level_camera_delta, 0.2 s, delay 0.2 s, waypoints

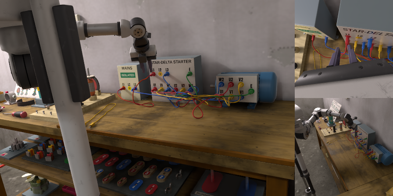R -19 169 1136, 9 85 52, 99 0 -17, 24. Base. Camera 343, -3 26 96, 99 11 0

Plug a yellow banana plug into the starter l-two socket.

R465496463499436500500 B500500500
